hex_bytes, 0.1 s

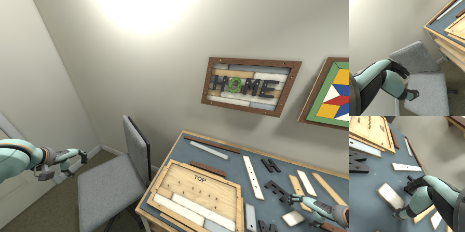R 493 571 185, 0 100 2, -30 -2 95, 57, tips 12 4 105, 17 75 106, 3 74 106. L -369 414 276, 0 100 0, -17 0 -99, 42, tips 13 -12 105, 18 -67 105, 4 -67 105. Base. Head 0 27. Camera 620, 0 54 84, 100 0 0

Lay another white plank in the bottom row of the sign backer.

8008008008008008004867FF80E8008008008008007F28008008008008008008007A2800800800800800800800800800800800800800800
